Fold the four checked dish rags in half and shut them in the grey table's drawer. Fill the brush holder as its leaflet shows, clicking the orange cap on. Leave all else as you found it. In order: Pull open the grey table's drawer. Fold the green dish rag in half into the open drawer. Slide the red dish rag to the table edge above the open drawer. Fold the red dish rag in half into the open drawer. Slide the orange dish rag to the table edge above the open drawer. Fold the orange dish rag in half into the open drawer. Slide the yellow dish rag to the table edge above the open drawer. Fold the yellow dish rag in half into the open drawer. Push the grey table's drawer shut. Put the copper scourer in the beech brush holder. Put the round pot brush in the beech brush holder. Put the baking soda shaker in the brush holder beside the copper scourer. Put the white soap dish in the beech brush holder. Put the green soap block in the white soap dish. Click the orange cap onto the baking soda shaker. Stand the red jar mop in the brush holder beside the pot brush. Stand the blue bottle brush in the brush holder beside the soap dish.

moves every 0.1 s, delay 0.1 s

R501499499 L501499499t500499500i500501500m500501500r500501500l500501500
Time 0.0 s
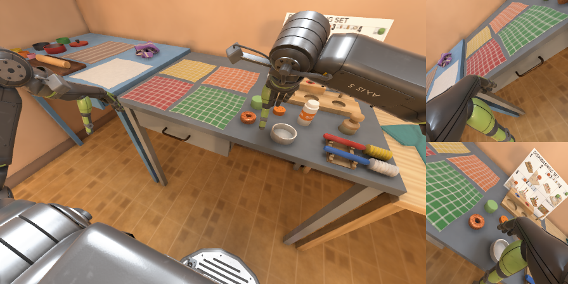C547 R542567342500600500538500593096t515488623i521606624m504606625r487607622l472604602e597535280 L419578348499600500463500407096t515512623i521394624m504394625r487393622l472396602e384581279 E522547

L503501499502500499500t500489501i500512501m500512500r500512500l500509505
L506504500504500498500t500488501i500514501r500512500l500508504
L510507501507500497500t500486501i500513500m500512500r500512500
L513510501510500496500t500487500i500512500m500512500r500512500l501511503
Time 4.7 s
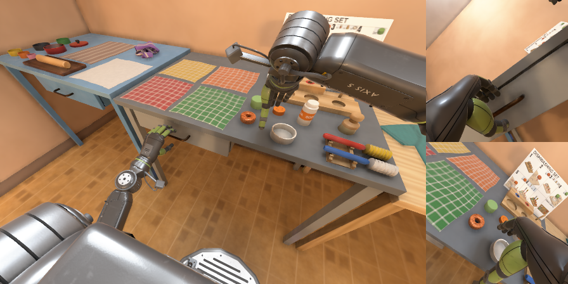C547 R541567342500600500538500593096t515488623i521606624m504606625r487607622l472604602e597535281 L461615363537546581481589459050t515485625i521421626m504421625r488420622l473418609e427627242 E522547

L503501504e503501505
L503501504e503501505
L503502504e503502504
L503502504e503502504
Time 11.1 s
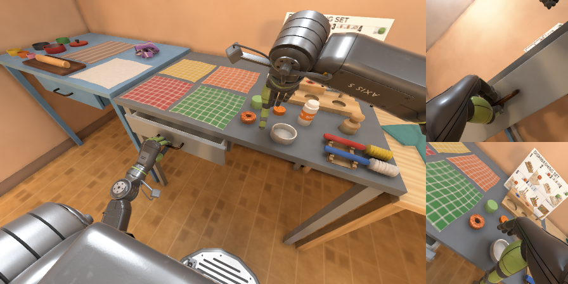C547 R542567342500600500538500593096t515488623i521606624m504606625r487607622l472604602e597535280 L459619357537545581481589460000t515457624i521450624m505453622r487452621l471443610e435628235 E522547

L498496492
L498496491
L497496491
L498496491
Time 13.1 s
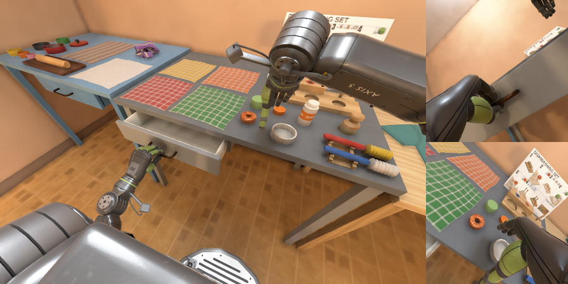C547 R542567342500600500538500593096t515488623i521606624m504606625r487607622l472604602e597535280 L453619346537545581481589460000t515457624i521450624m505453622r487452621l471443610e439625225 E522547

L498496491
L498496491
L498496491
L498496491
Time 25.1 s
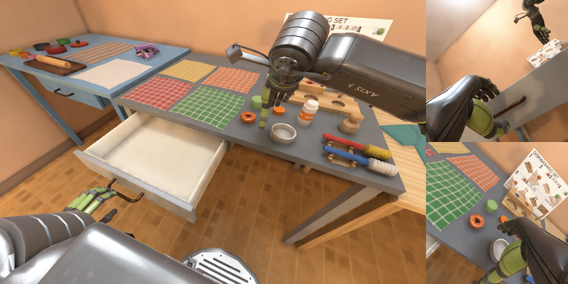C547 R541566342500600500538500593096t515488623i521606624m504606625r487607622l472604602e597534281 L430613296538545581482589459056t515488624i521418625m504418625r487418621l472415609e439590188 E522547

R501476500e500477500 L501474501e500477499
R501473501e499475500 L501472500e500476499
R501475501e499477500 L501475500e501477499
R501478500e500478500 L501478500e500478500
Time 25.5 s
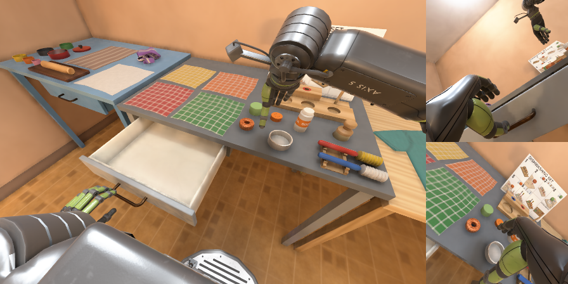C547 R537565342500600500538500593096t515488623i521606624m504606625r487607622l472604602e592533280 L426612295538545581482589459056t515488624i521418625m504418625r487418621l472415609e435589187 E522547

R501479500e500479500 L500478501e500479500
R501479501e500479500 L500478501e500479500
R501483501e501481500 L501483501e500481501
R500491500e501488500 L501491500e500487501
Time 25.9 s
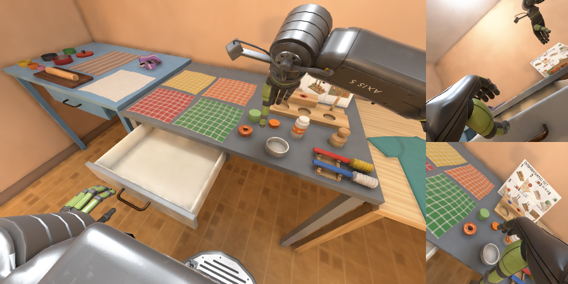C546 R538564341500600500538500592096t515488623i521606624m504606625r487607622l472604602e593532279 L426611295538545581482589459056t515488624i521418625m504418625r487418621l472415609e434589187 E522547

R501498500
hold
hold
hold
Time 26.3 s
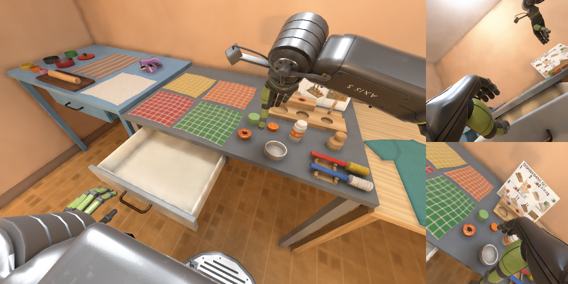C546 R538566341500600500538500592096t515488623i521606624m504606625r487607622l472604602e593534279 L426613295538545581482589459056t515488624i521418625m504418625r487418621l472415609e434590187 E522547

R503499499t500502501i500498501m500498500r500498500l500498501 L499498511498500501500r500499500e486497502
R506500498500499500500t500512501i500488501m500488500r500488500l500491505 L497498522495499502500e470494506
R510501497t500511501m500488500r500488500l500492504 L497498532493499503500e461495510
R512501496500499500500t500513500i500489500m500488500r500489500l501493503 L498497539491499504500e463504517
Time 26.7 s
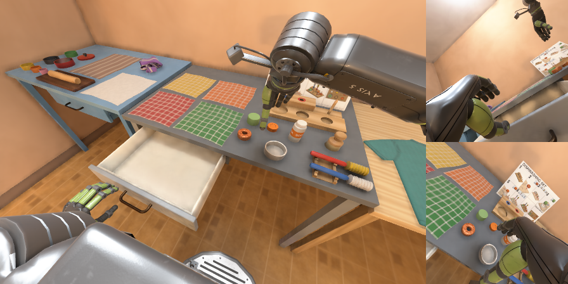C546 R539566340500600500538500593094t515492624i521600626m504602625r488602622l472601604e594534278 L425613299537548579481588456056t515488624i521418625m504418625r487417621l472415609e428588188 E522547

R513501496500498500500t500512500i500489500m500488500r500488500l501489503 L500496544489500505500e464510524
R515502495t500504500i500499500m500497500r500494500l500496502 L501495547488499506500e458508530
R517502494500498501500t500513500i500493500m500496500r500493500l499496500 L503494548488498506500e447497536
R516502494t500504500i500496500m500495500l499500499 L505493544489498505500e439481542
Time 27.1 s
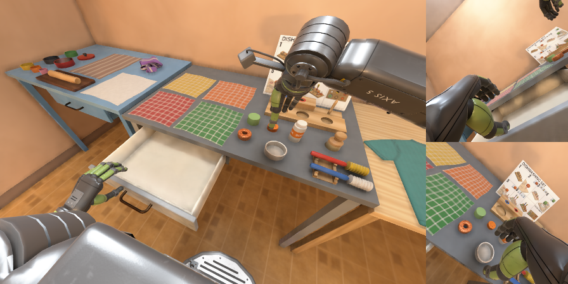C546 R544567338500600500536500593065t515507624i521587626m504587625r488587622l473586610e599535275 L425613317533562571475578443056t515488624i521418625m504418625r487417621l472415609e411591198 E522547

R513501496500499500500i500496500m500495500l499500499 L506494533491499504500e449477537
R509501497t500507500i500497500l499502498 L506495522494499503500e467482528
R507501497500499500500t501523496i500489499m500495499 L505496516496499503500e479489522
R507500497500499500500t500498500i500499500m500499500 L506496514496500502500e484494521
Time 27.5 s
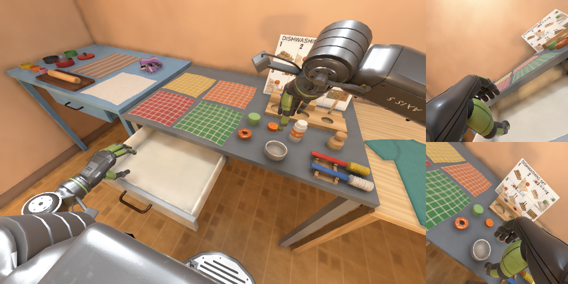C546 R549567336500600500534500594055t515513625i521583626m504583625r488583622l473583611e604536271 L427611331528573562472568433056t515488624i521418625m504418625r487417621l472415609e390583213 E522547

R507500497 L506496515496500502500e487499520
R509501497500499500500 L507495519495499503500e499521522
R511502496 L509495525493499504500e508541530
R513502495500498500500 L510494530491498504500
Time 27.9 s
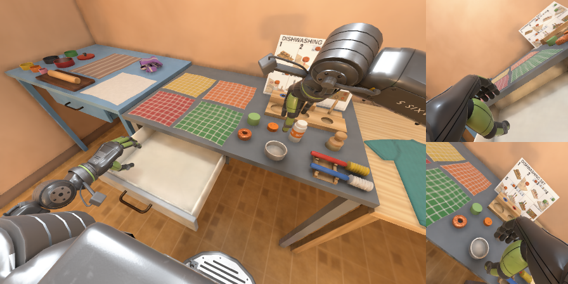C546 R552568335500600500533499594054t515513624i521581626m504582625r488583622l472585609e606537269 L429610338525578557469563429056t515488624i521418625m504418625r487417621l472415609e386585223 E522547

R516502494 L512493534489499504500
R517503493499498500500 L514492535489499505500
R518503492 L519491536491501505500
R519503492500498501500 L523490534493503504500
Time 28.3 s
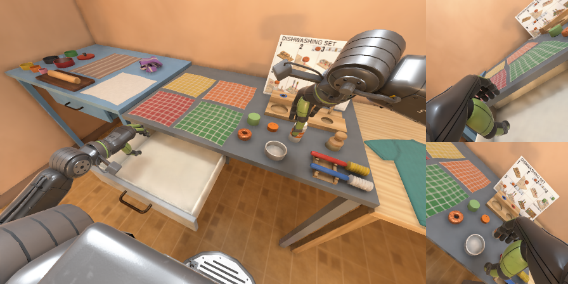C546 R558569332500600500530500595056t515512625i521582626m504582625r488583622l472585609e611539264 L434608352519587545467549420056t515488624i521418625m504418625r487417621l472415609e385596245 E522547

R520504492 L530489532494504504500
R520504491500498500500 L535488529494504503500
R517503492 L533489523495504503500
R514503493500499500500 L530490517496504502500
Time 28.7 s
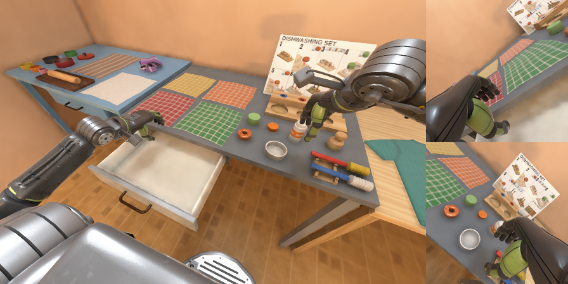C547 R566571329500600500528500596056t515512625i521582626m504582625r488583622l472585609e617541257 L446604366516592535460539417056t515488624i521418625m504418625r487417621l472415609e382588272 E522547

R512503494500499500500 L528491513496503501500
R513502494500499500500 L526491511496502501500e512492533
R513502494500499500500 L527492509496503502500e522516530
R512503494500499500500 L530492508496504501500e529526530
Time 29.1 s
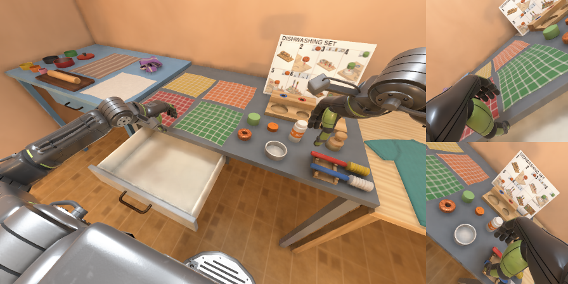C547 R572573327500600500526500596056t515512625i521582626m504582625r488583622l472585609e620543252 L457601373514595528456531416056t515488624i521418625m504418625r487417621l472415609e384578289 E522547

R513503493500499500500 L533491507496504502500
R515503493500498500500 L537489506495504503500
R517504493 L540489503495504503500
R516505493500498500500 L540490501495503503500
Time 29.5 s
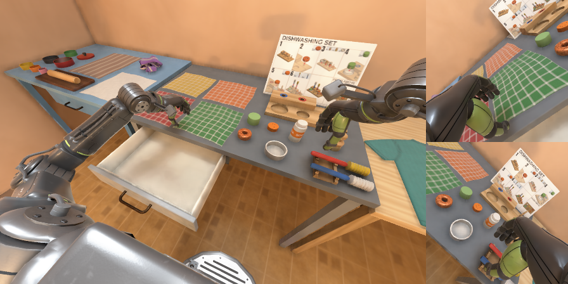C547 R576575321500600500524500597056t515512625i521582626m504582625r488583622l472585609e622545243 L469599373512597520450523416056t515488624i521418625m504418625r487417621l472415609e396587299 E522547

R515504494 L541491498495503504500
R515504495501498500500 L542491496494503504500
R514504496 L544492495494503504500
R514505497500498500500 L545492493494503504500
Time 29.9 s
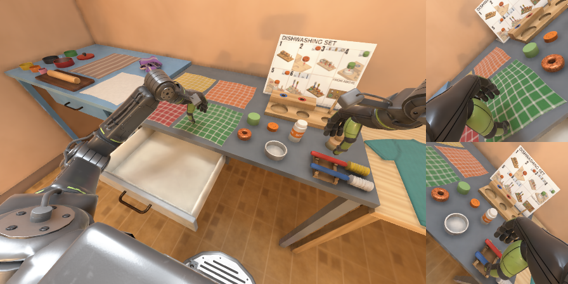C547 R584577322500600500522500598056t515512625i521582626m504582625r488583622l472585609e626547240 L488595376507599511445513417056t515488624i521418625m504418625r487417621l472415609e414587316 E522547

R513504498 L543493491495503504500
R511504497500499500500 L540494489496502503500
R508503498500499500500 L533495489496502502500
R506502498500499500500 L526496490497502502500
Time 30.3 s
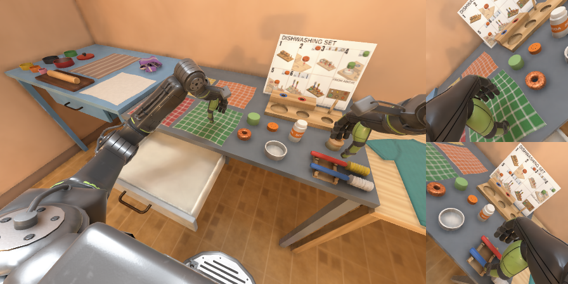C547 R588580318500600500520500598056t515512625i521582626m504582625r488583622l472585609e626549233 L505593369501600503442503419056t515488624i521418625m504418625r487417621l472415609e431586321 E522547

L514497494
L505498498
hold
R499499500
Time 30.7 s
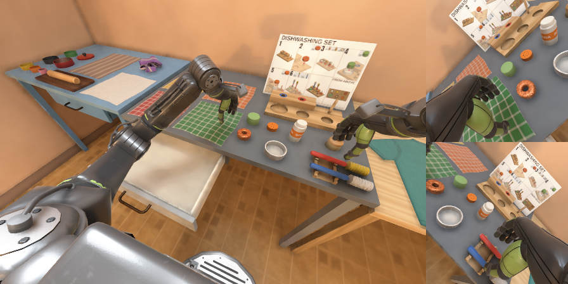C547 R591580321500600500519500598056t515512625i521582626m504582625r488583622l472585609e627549235 L513591369499600500440500420056t515488624i521418625m504418625r487417621l472415609e439584326 E522547

hold
L499499499
R499499499 L499499498
R498498498 L498499498
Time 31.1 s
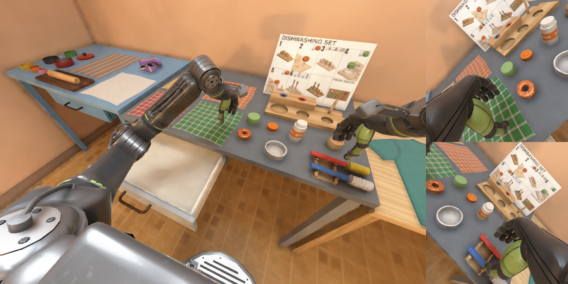C547 R590581318500600500519500598056t515512625i521582626m504582625r488583622l472585609e626550232 L512592366500600500441500420056t515488624i521418625m504418625r487417621l472415609e438585323 E522547

hold
R499498499 L498499499
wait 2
E497501
E479507
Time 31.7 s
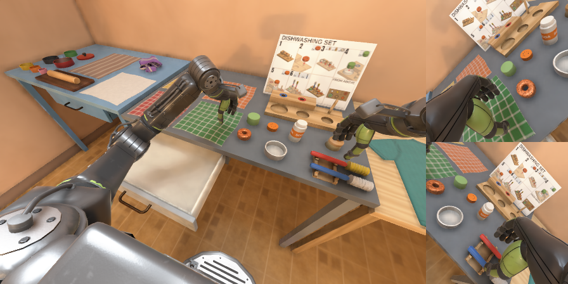C547 R591580321500600500519500598056t515512625i521582626m504582625r488583622l472585609e628549235 L513591369500600500440500420056t515488624i521418625m504418625r487417621l472415609e439584326 E522547

E451517
E426526
E419529
E436523
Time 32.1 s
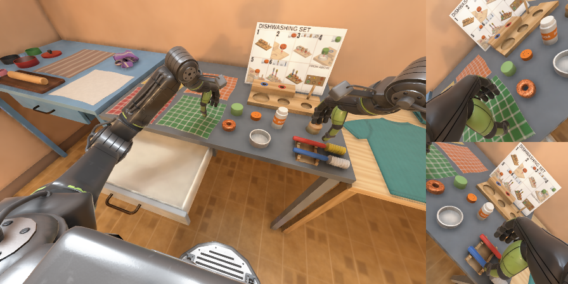C549 R582581334500600500508500600056t515512625i521582626m504582625r488583622l472585609e629550252 L499592372500600500450500413056t515488624i521418625m504418625r487417621l472415609e431585321 E513550

hold
hold
hold
hold
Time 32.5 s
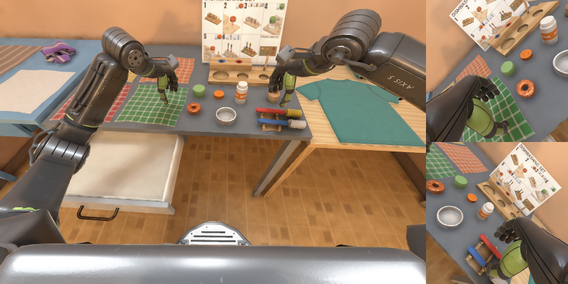C554 R551574347500600500482500598056t515512625i521582626m504582625r488583622l472585609e617543281 L461585363499600500474500403056t515488624i521418625m504418625r487417621l472415609e407578296 E500554

hold
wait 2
B500503500
B500509499
B499518499
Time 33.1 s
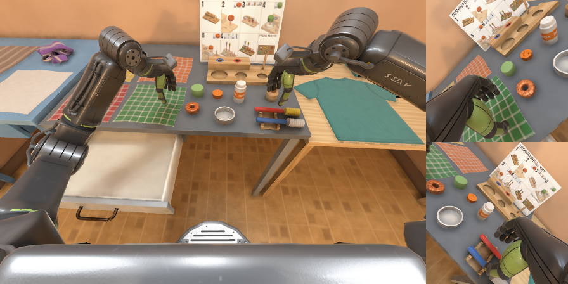C554 R549574348500600500481500598056t515512625i521582626m504582625r488583622l472585609e616543282 L459585363499600500475500403056t515488624i521418625m504418625r487417621l472415609e406578295 E500554

B499528498
B499538498
B499545497
L498499499 B498552496
